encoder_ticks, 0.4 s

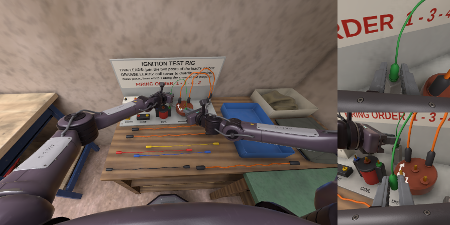R joints 77 64 -109 118 8 -32 -98, 575 -135 165, 83 37 -42, 41 -91 -1, 13. L joints 71 13 -95 56 -5 -15 -94, 768 -54 130, 78 -46 -42, -51 -86 0, 22. Torso joints 737. Base. Head -3 48. Camera 135 -6 646, 66 -4 -75, -6 -100 0
2926,2774,803,3394,2136,1688,933,13,2856,2194,967,2684,1992,1880,975,22,737,0,0,2048,2010,2595

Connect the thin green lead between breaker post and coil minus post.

2926,2763,806,3388,2131,1682,938,1,2855,2268,963,2803,1999,1835,974,22,737,0,0,2048,2010,2595
